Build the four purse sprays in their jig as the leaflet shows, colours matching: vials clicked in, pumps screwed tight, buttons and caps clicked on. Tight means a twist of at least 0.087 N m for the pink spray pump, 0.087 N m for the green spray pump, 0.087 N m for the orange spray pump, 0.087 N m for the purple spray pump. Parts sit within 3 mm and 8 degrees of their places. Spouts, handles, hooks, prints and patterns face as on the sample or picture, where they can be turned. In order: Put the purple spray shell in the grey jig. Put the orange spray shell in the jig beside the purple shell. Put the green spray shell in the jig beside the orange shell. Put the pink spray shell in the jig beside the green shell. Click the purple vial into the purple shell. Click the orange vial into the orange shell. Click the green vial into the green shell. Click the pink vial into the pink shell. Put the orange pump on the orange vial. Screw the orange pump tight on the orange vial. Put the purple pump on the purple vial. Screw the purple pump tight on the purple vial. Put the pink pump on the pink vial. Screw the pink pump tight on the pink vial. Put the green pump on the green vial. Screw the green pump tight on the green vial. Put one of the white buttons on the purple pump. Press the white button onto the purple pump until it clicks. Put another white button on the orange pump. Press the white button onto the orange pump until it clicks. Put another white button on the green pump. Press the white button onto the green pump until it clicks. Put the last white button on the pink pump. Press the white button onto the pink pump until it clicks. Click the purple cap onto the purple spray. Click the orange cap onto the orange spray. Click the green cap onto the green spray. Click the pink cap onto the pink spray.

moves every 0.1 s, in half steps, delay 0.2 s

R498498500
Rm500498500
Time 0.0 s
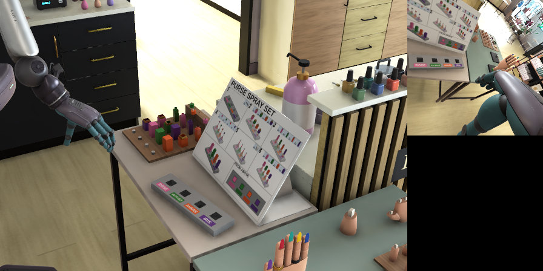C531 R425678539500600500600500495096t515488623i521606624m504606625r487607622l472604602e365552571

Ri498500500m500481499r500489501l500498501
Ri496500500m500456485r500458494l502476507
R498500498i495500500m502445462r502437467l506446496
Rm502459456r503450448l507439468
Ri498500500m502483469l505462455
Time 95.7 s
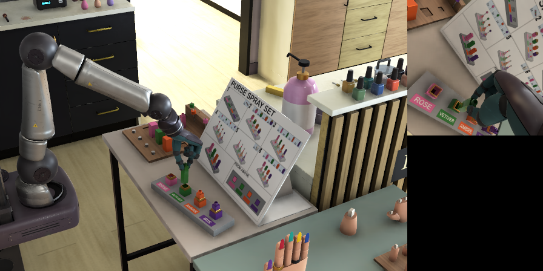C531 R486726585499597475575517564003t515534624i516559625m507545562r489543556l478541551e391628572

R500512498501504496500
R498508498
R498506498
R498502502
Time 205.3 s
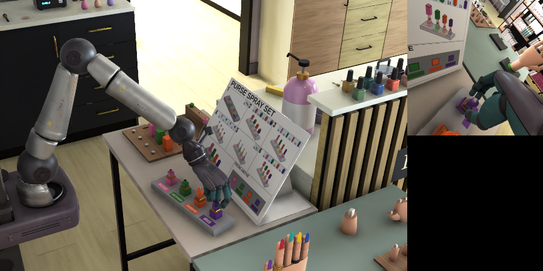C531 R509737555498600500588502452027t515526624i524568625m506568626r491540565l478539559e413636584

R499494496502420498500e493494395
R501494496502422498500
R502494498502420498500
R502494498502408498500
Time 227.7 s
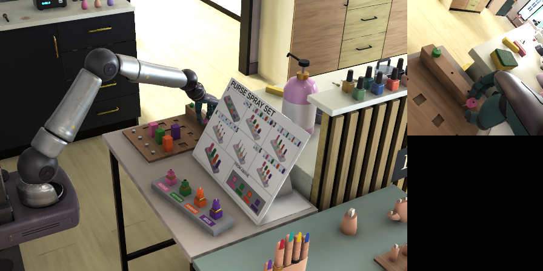C531 R500740684500600500567500574029t515525625i524568625m507569626r490540566l479539559e423652607

Rt500505500i500495500m500494500
Rt500505500i500495500m500494500
Rt500505500i499494500m500494500
Rt500502499i499499500m500498499
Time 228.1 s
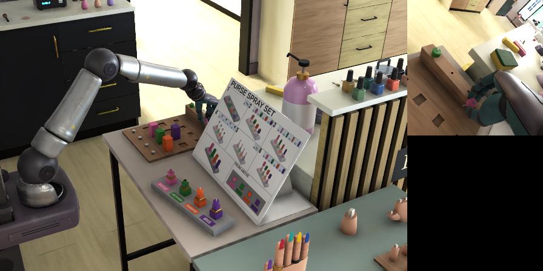C531 R500740684500600500567500574015t515532625i524562626m507561626r490540566l479539559e423652607

Rt501510497i499496498m499496497r500500499l500500499
Rt502517494i499494497m499493496r500500497l501500497
Rt502521493i498491497m499491496
R500488498t502519493i498491497r500500497l501501497
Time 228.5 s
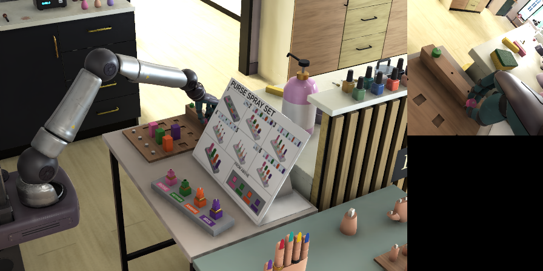C531 R500740684500600500567500574012t515532625i524560625m506559625r490540565l478539559e423652607

R500470498m500490496r500500497l501500498
R500444498t501518494l500500498
R497420496i498490497r500500497l500500498
R490408482
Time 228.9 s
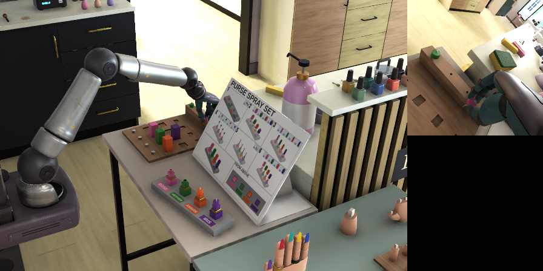C531 R501737684500600500567500574011t515534624i524560626m506559626r490540561l479540555e423652607

R478404453r500501497l500501498
R462418422498500500500
R451440396
R441462379r500501498l500501498
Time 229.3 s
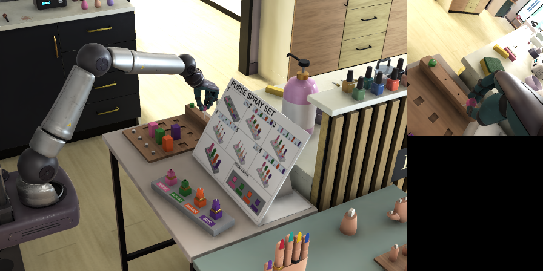C531 R499723680500600500567500574011t515534624i523560626m507559626r490541558l479540553e419647603

R439480369498498500500
R438490366498486500500
R442494365498470500500r499502499
R448496362498448502500e462472414
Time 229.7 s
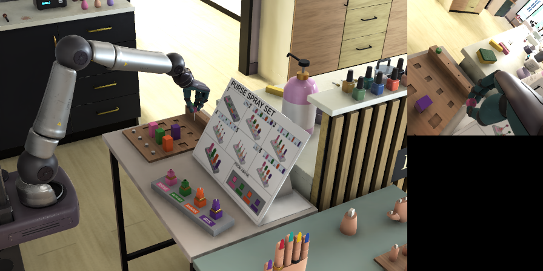C531 R489717661500600499567500574011t515534624i523560626m507559626r490542556l478541551e409636589

R454494360498430502500
R460494361498416502500
R466492360500408502500
R472494359500404502500
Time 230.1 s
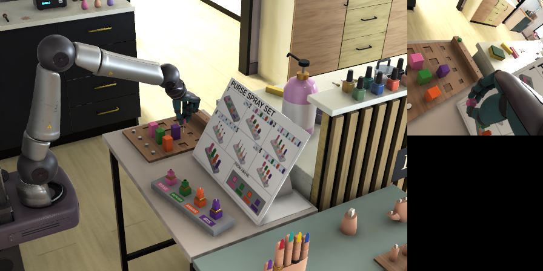C531 R481716638500600498543502590011t515534624i523560626m507559626r490543556l478541551e401630574

R477496356500404502500
R480502357500410502500
R482508361500420502500t500518494
R484520381499438504500
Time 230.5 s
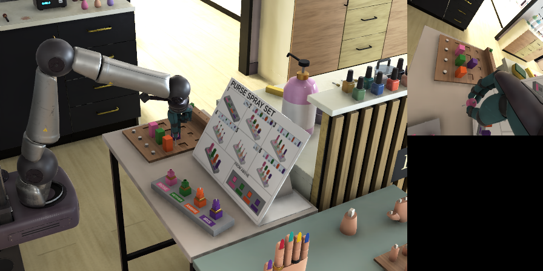C531 R476716615501600497491503600011t515534624i523560626m507559626r490543556l478541551e403630567

R489530415499458504500
R492530449498474502500
hold
hold
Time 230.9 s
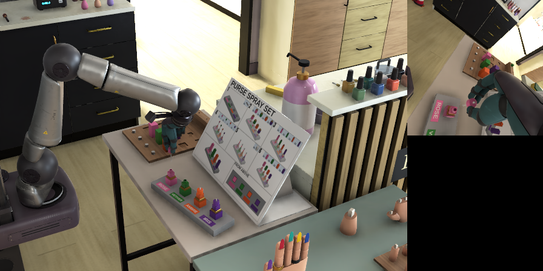C531 R474719597501600498459503591011t514534624i523560626m507559626r490543556l478541551e408632563

hold
R500500498
R500500498
hold
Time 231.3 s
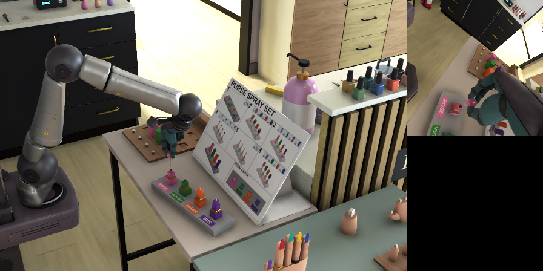C531 R474721595501600497455503589011t514533624i523560626m507559626r490543556l478541551e410632563

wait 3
R498500500
hold
hold
R496512501500500498500
R495526503499500494500
R495542503
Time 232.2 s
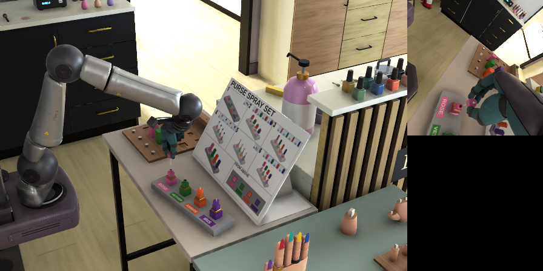C531 R474721595501600497455503589011t514533624i523560626m507559626r490543556l478541551e410633563

R496550501
R498550498
R500544498
R500538498
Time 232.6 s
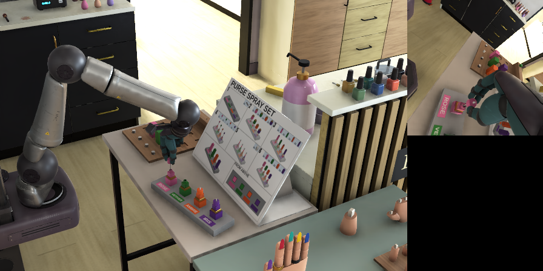C531 R473728596503600497455505589011t514533624i523560626m507559626r490543556l478541551e411633563

R498530498
R498520498
hold
hold
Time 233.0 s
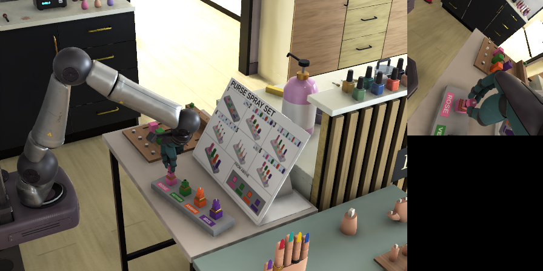C531 R474734596503600497455505589011t514533624i523560626m507559626r490543556l478541551e414634563

hold
R498502500500526500500
R498502500500556500500
R498502498500592500500
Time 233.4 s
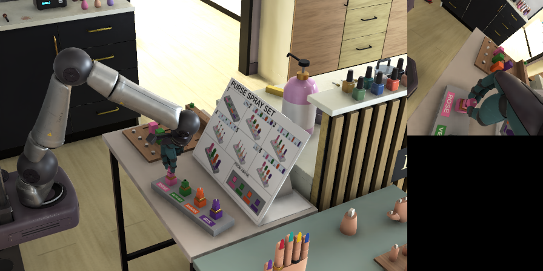C531 R474735596504600497456505590011t514534624i523559626m507559626r490543556l478541551e415635563

R500500498500618500500
R500500498500636500500
R500502498500640500500
R497502496500628500500
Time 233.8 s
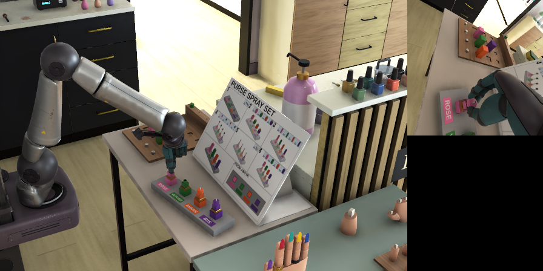C531 R474735596501600495505505600011t513534624i523559625m507559626r490543556l478541551e406631563

R497502496502612498500
R499502496500600498500
R500502498500584498500
R500500498500572498500
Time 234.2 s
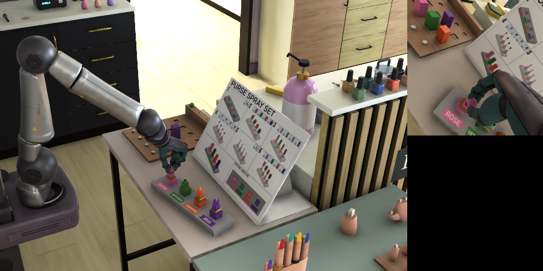C531 R473735596497600495569506572010t513534624i523559625m507559626r490543556l478541551e392628565

R500502498502562498500t503518494i499492497m499490495e476498515
R500502498502556498500
R500502500502554498500
R500502500500556500500
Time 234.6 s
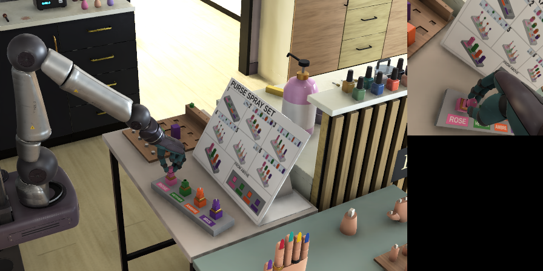C531 R473735595496600496592506540010t513534624i524559625m507559626r490543556l478541551e385627567

R500502500500560500500e493502526
R500500498500564500500
R500500498500566498500
R501500496498570498500
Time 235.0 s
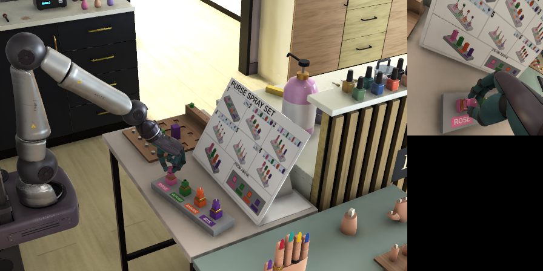C531 R473735596494600498599506510010t513534624i524559625m506558625r490543556l478541551e383627569

R501500496498590498500e511508565
R501500496498614498500t504518494m499491496
R500500498498632498500
R500500498498642498500
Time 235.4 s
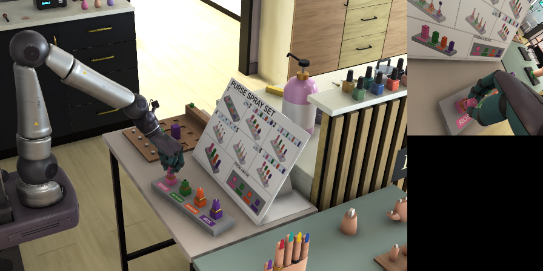C531 R473735596494600501594506467010t513534624i524559625m506558625r490543556l478541551e384627575

R498500498498644498500
R498500498498646498500
R498502498498646500500
R498502498500644500500
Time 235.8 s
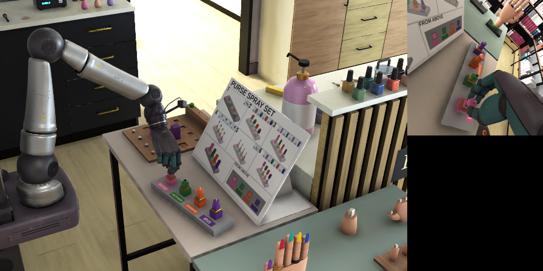C531 R473735596497600504543505410010t514534624i524559625m505558625r490543556l478541551e389632593

R498502498500626502500
R498500498500604502500
R498500498500568502500
hold
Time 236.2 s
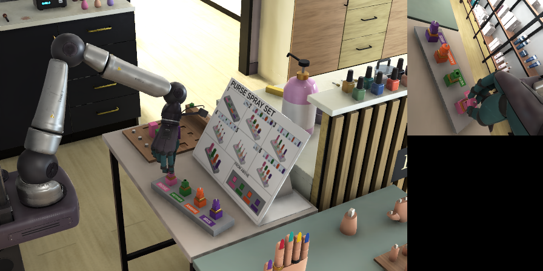C531 R473735596501600505469505405010t514534624i524559625m505558625r490543556l478541551e400642609

hold
hold
hold
R500500498500498500500t502515495i499493497m500493497
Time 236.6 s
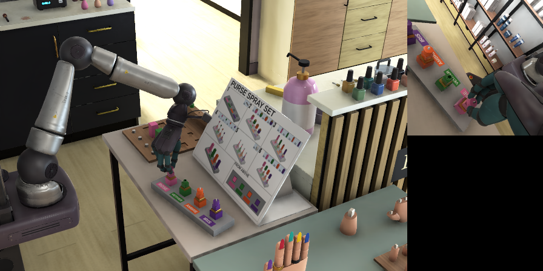C531 R473735596501600505449505414010t514534624i524559625m505558625r490543556l478541551e405645612

R500500498500496500500t501506498i500497499m500497499
R498500498500494500500t500499500i500501500m500501500
R498498498500488500500t500497500i499503500m500503500
R500498498500468498500t500495500i500505500m500505500
R500500498500442498500t500493500i500508500m500509500r500499502l500499501
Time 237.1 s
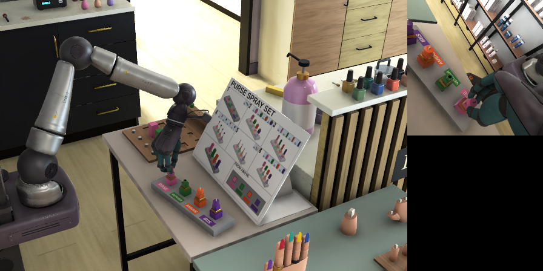C531 R473735596501600505450505414012t515533624i525560625m505559626r490543556l478541551e405645612

R499498496497410496500t500495500i500506500m500507500r500498506l500498505
R499498496497384495500i499503500m501504500r500498504l500499504
R500498498497368495500r500497504l500500504
R500498500497360495500t501500500r500499505l501499504
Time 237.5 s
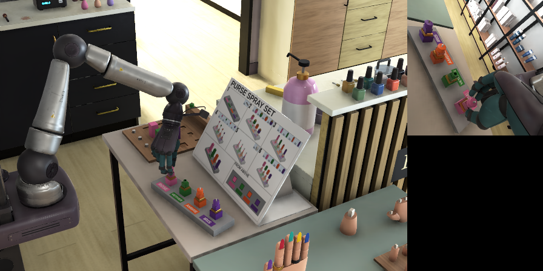C531 R473735596501600505476505403027t514526624i524568625m505567626r490542558l478540552e399642609

R500500500497358495500l501499504
R500500500499356494500r500501503
R498500500499356494500r500500502
R496500501499362496500r500500501
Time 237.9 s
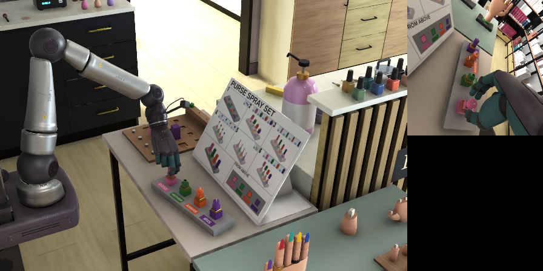C531 R474735595500600503549503413028t515526624i523568625m506568626r490540564l478539558e388632595

R496498501499390496500
R498498498499420496500
R500498498499444496500
R500498498500454498500
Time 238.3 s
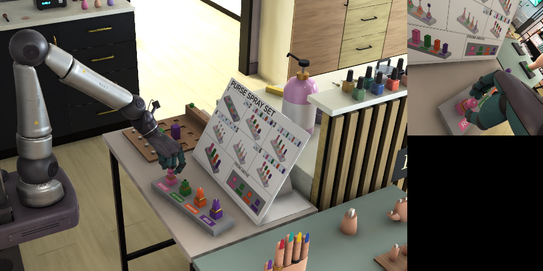C531 R473736596499600503596502472028t515526624i523568625m506568626r490540566l478539559e382627575

R500498498500458498500
R502498498500458498500
R502500498500458498500
R502498498500460498500
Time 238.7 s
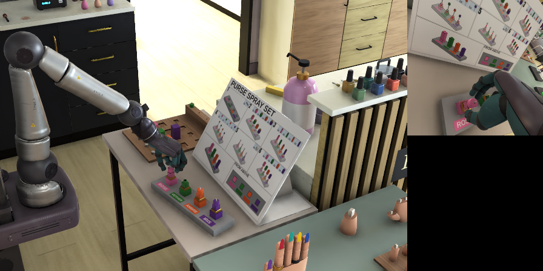C531 R473735596500600502600500502028t515526624i523568625m506568626r490540566l478539559e382627570

R500498498500460498500
R500498498500462498500e509500484
R500498498500462498500
R500498498500460498500
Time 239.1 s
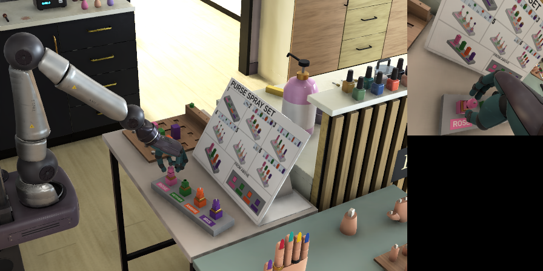C531 R473736596500600502597500525028t515526624i523568625m506568626r490540566l478539559e383627568

R502496498502460498500
R500498500502460500500
R500498500500442500500e533502489
R500498500500418498500
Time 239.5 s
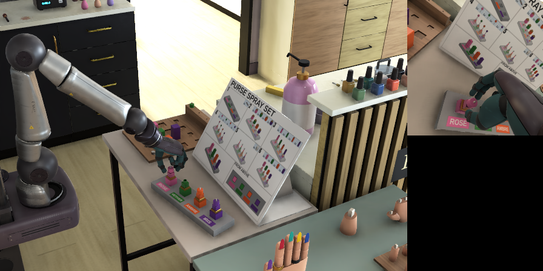C531 R473735595500600501589500545028t515526624i523568625m506568626r490540566l478539559e384627567

R502498500500394498500
R502498500502376498500
R502498498500366498500
R501498496500360498500
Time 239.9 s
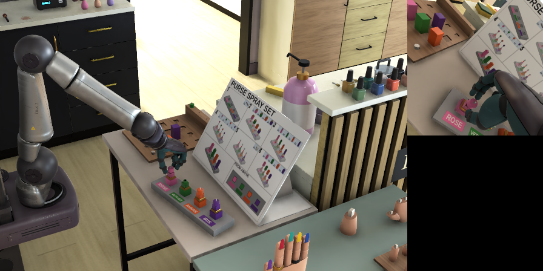C531 R473735596500600500564500577028t515526624i523568625m506568626r490540566l478539559e391627565

R499500494500366500500
R499500496500386502500
R499500496500414502500
R497500496500448500500
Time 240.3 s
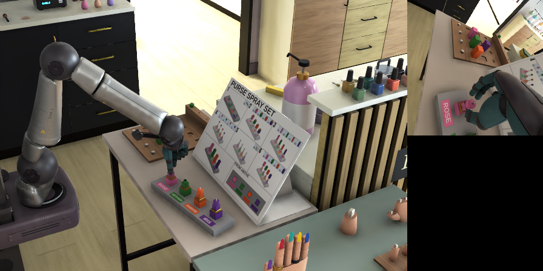C531 R474735596501600500493500600028t515526624i523568625m506568626r490540566l478539559e408632563

hold
hold
hold
hold
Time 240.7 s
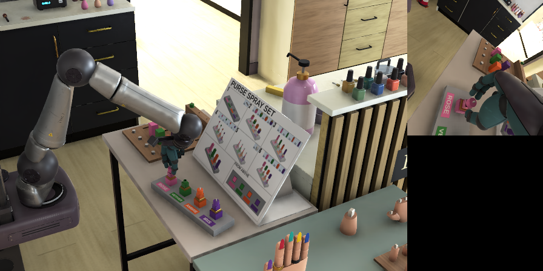C531 R474735595500600500456500590028t515526624i523568625m506568626r490540566l478539559e417635563

Rt500509500i500491500m500494500
R500500500t500510500i500490500
Rt500505500i500495500m500494500
Rt500499500m500494500
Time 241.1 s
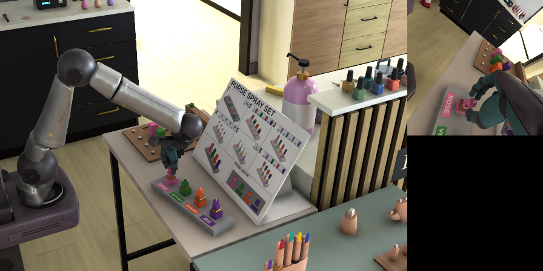C531 R474735595500600500455500590020t515530624i524564625m506565626r490540566l478539559e417635563

R500498500t501507497i499495498m500496498
Rt502518494i499490497m499493496r500500497l501501498
Rt502520493
Rr500500497l501500497
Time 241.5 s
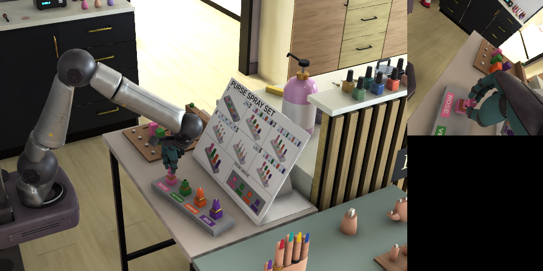C531 R474735596500600500456500590013t515532624i523560625m506560625r490540566l479539559e417635563

Ri498490496m500494497r500500497l500500498
Rt501516494l500500498
R498500498500502500500t502516495r500500497l500500498
R498502498500506500500
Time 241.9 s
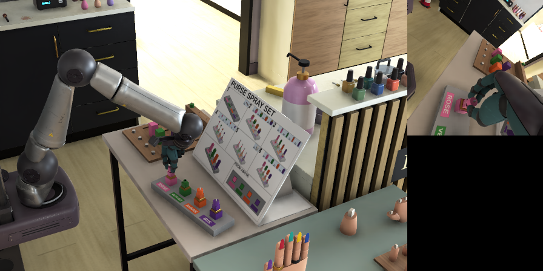C531 R474735596500600500456500590010t515535623i524560625m506560624r490540562l479540556e417635563

R498502498500516500500i498491497r500501497l500501498
R498500498500536500500
R498500498500562500500r500501498l500501498
R498498498500592500500
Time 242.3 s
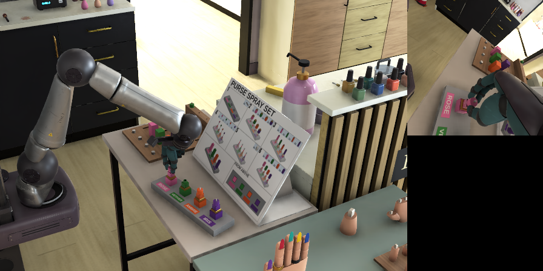C531 R474736596500600500461500592010t515535624i524560625m506560624r490540559l478540553e417635563

R497498496500614500500r500501498l500501498
R497498496500626500500t502518494i498490497
R497500496500630500500r500501499
R495500497500628500500t503520492i497488496m500492497r499502499
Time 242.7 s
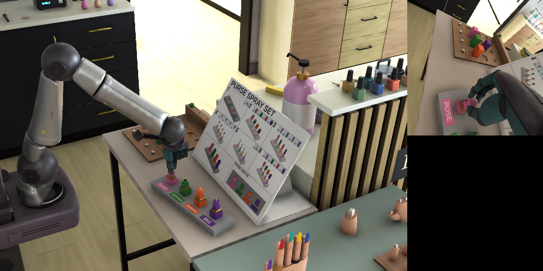C531 R474736596500600500511500599010t515535624i524560625m506560624r490541557l478541551e407631563

R495500497500618498500t504522491i497487495m500490496
R497498496500594498500t504523491i497486495
R500498498500568498500
R500498498500550498500
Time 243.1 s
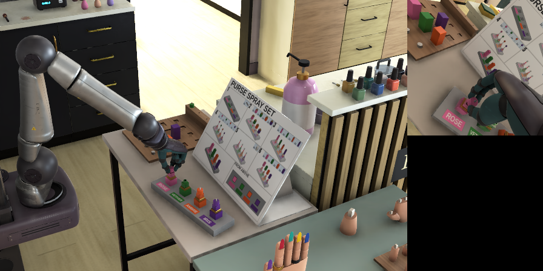C531 R473736595499600500573501568009t514536624i524560625m506560624r490543555l478542551e391627565

R500498498500542498500t504520492i498488495m499492496
R498500498500540500500t504516494i498490496m500494497
R498500500500540500500
R500498500500540500500m500494498e487500515
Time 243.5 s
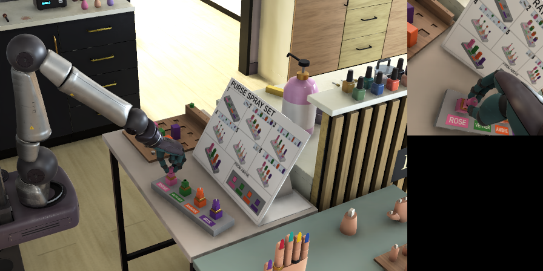C531 R473736595500600499590501543009t514535624i524559625m506560624r490543555l478542551e385627566

R500498500502540500500
R500498500502540500500
R500498500500542498500
R500498498500542498500
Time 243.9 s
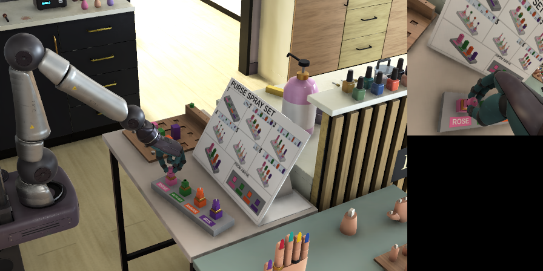C531 R473736595499600500597501523010t515535624i524560625m506560625r490543555l478542551e383627567

R500498498500540498500e496502523
R502498498500540498500
R500498500500554500500
R500500500500580500500
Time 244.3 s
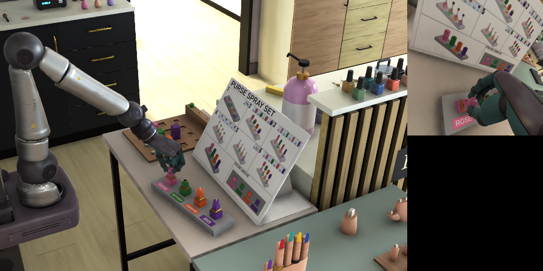C531 R473736595500600500600500500010t515535624i524560625m506560625r489543555l478542551e382627569

R500498500500604500500
R500498502498620498500t504517494i498488496
R498498502498628498500t504520492i497487495m500492497
R498500502500632498500t504522491i497486495m500491496
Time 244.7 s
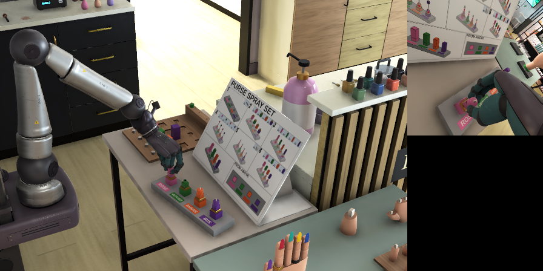C531 R473736595499600501590501456010t515535624i524560625m506560625r490543555l478542551e383628578

R498500502500634500500t505524490i497485494
R498502502500634500500
R498502502500634502500
R498502502502632502500
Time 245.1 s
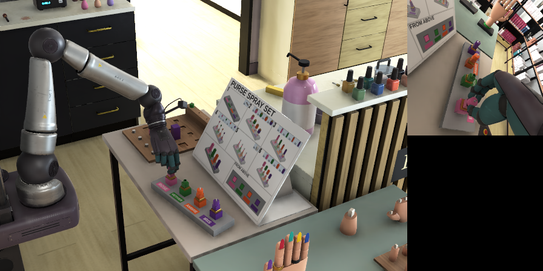C531 R473736596501600500536499407009t515536623i524560625m506560625r489543555l478542551e388634597

R500502502502624502500
R502500500502606502500
R502500500502580502500
R502500500502548502500
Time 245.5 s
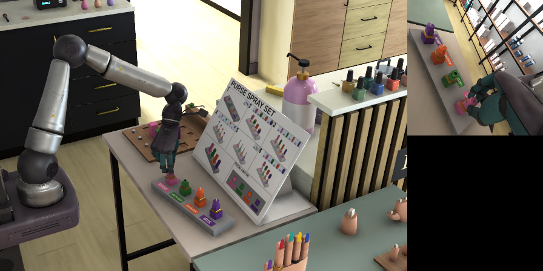C531 R473736596501600499464500407009t515536624i525560625m507560625r489543555l478542551e400644612

R500500498t504517493i497487495m499493497
Rt504515495i497488496m499494498
hold
Rm500495498
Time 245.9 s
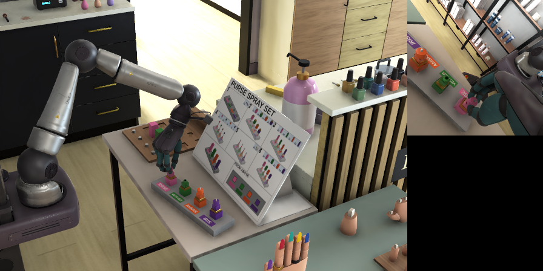C531 R473736597500600500440500420009t515535624i525560625m506560625r489543555l478542551e407649615

Rt503514495i497490496m500496498
R500498498500498500500t501506498i499496499m500498499
R500498498500494500500t500499500i500501500m500501500
R500498498500492500500t500498500i501503500m500503500
